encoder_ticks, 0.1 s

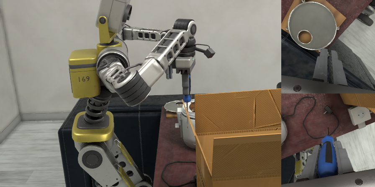R joints 117 80 -84 123 -66 114 -112, 298 -329 363, 0 0 -100, -33 -94 0, 24. L joints 122 88 -123 126 91 -89 -34, 316 356 201, 0 -1 -100, -95 -31 0, 5. Torso joints 397. Base. Camera 97 -1621 817, 3 94 -33, 100 -6 -7
3384,2955,1094,3446,1294,3349,771,24,3441,3052,649,3487,3082,1038,1662,5,397,0,0,2048

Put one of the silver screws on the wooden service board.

3384,2955,1094,3446,1294,3349,771,0,3386,3106,623,3451,3013,1085,1470,6,397,0,0,2048
